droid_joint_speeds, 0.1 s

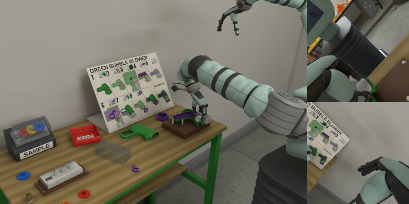R joints 141 52 -91 82 -111 99 -151, 553 -71 430, 0 0 -100, 100 0 0, 81, tips 13 -10 103, 18 89 104, 3 90 105. L joints 111 29 -117 57 -65 112 2, 518 92 75, 0 -1 -100, 99 10 0, 13, tips 12 -21 104, 13 -56 105, 5 -37 56. Torso joints 188. Base. Camera -264 932 674, 72 -54 -43, -59 -81 2

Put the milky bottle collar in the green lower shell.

[0.00, 0.00, 0.00, 0.00, 0.00, 0.00, 0.00, 0.00, 0.000, 0.000, 0.000, 0.000, 0.000, 0.000, 0.000, 0.000, 0.000, -0.04, -0.02, 0.01, 0.01, 0.01, -0.06, 0.04, 1.00, 0.000, 0.000, 0.000, 0.000, 0.000, 0.000, 0.000, 0.000, 0.000, 0.000, 0.000, 0.000, 0.00]
